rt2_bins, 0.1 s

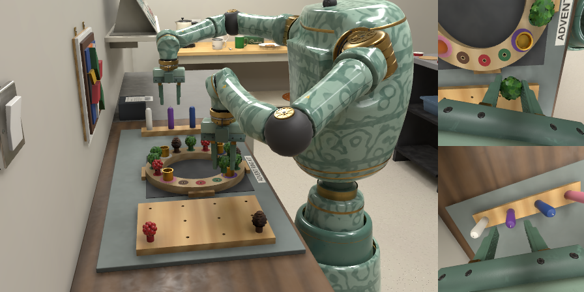R 503 -374 136, 0 0 -100, -100 8 0, 48. L 390 139 99, -1 1 -100, -96 28 1, 34. Base. Camera 564 1165 557, -14 -92 -36, -99 16 0

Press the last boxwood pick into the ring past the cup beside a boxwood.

0 128 128 128 128 128 128 143 131 117 126 128 128 128 255 128 128 128
